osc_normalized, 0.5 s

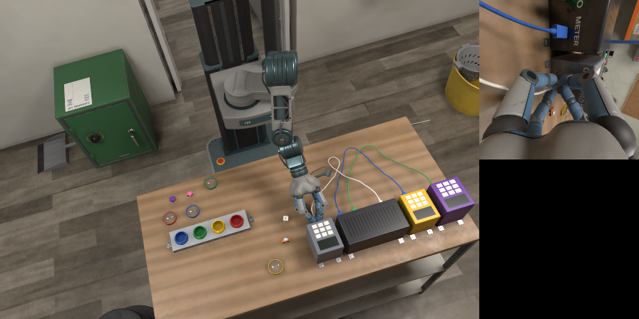R 632 100 833, 81 6 -59, 46 -69 56, 15, tips 0 -19 157, 15 0 155, 0 16 155, -19 0 156. Base. Camera 1169 -155 2186, -53 4 -84, 26 96 -12

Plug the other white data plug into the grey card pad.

[0.042, -0.001, 0.001, 0.000, 0.000, 0.000, 0.83, 0.000, 0.000, 0.000, 0.000, 0.000, 0.000, 0.000, 0.000, 0.000, 0.000, 0.000, 0.000, 0.000, 0.000, 0.000]
